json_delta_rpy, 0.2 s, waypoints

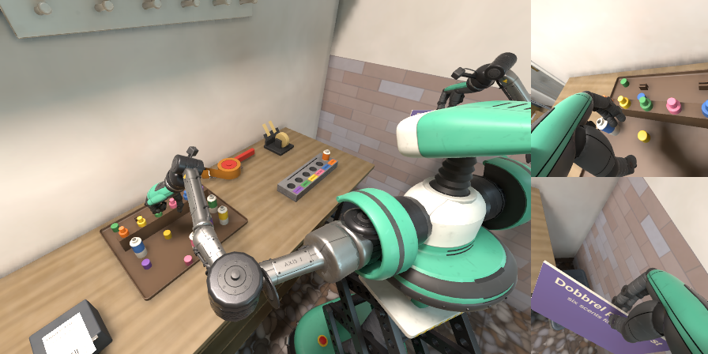R 395 -394 343, 0 0 -100, 94 -33 0, 0, tips 16 39 124, 24 52 126, 6 53 125, -10 43 56, -22 42 51. L 421 641 153, 6 -2 -100, -38 -93 -1, 50, tips 15 -14 124, 24 -79 126, 6 -79 125, -10 -40 66, -22 -39 60. Base. Camera -177 538 717, 72 -27 -63, -34 -94 2

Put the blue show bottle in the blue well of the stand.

{"right": {"position": {"x": 0.1, "y": 0.0, "z": 0.1}, "thumb": {"thumb_x": 2.9, "thumb_y": 19.1, "thumb_z": -8.0}, "index": {"index_x": -3.1, "index_y": -11.2, "index_z": -4.4}, "middle": {"middle_x": -0.8, "middle_y": -8.0, "middle_z": -4.0}, "ring": {"ring_x": -0.3, "ring_y": -0.6, "ring_z": 0.3}, "little": {"little_x": 0.4, "little_y": 0.0, "little_z": 0.0}}, "left": {"position": {"x": -15.9, "y": 53.6, "z": -6.3}, "rotation": {"roll": 1.0, "pitch": 0.4, "yaw": 5.0}, "thumb": {"thumb_x": 0.2, "thumb_y": 0.4, "thumb_z": 0.0}, "index": {"index_x": 0.0, "index_y": -0.1, "index_z": 0.0}, "middle": {"middle_x": 0.0, "middle_y": -0.1, "middle_z": 0.0}, "ring": {"ring_x": -0.1, "ring_y": 0.0, "ring_z": -0.1}, "little": {"little_x": 0.2, "little_y": 0.1, "little_z": 0.0}}, "base": {"forward": 0.0, "left": -0.2, "turn_left": 0.0}}
